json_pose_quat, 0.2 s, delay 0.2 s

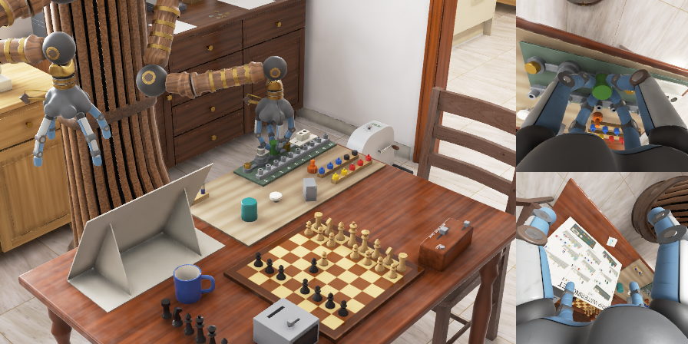R 450 -498 1090, 0 0 -100, 0 100 0, 195, tips 0 -110 179, 109 0 179, 0 109 179, -109 0 179. L 486 268 821, 0 0 -100, -87 49 0, 29, tips 0 24 178, 23 -5 178, -5 -24 178, -25 5 178. Base. Camera 2088 -1455 2042, -61 62 -49, 72 70 -1
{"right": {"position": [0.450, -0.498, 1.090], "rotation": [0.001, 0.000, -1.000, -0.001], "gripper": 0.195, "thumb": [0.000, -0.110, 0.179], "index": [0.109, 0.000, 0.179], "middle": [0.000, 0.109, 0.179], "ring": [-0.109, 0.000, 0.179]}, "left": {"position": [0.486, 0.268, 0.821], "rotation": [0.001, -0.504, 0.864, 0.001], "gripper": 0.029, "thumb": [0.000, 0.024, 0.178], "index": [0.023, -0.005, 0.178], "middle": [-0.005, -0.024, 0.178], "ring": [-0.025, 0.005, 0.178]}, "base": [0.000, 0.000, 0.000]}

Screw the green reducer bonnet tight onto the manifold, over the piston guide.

{"right": {"position": [0.450, -0.498, 1.089], "rotation": [0.001, 0.000, -1.000, 0.000]}, "left": {"position": [0.486, 0.268, 0.823], "rotation": [0.000, -0.500, 0.866, 0.000], "gripper": 0.023, "thumb": [0.000, 0.025, 0.178], "index": [0.025, -0.005, 0.178], "middle": [-0.005, -0.026, 0.178], "ring": [-0.026, 0.005, 0.178]}}
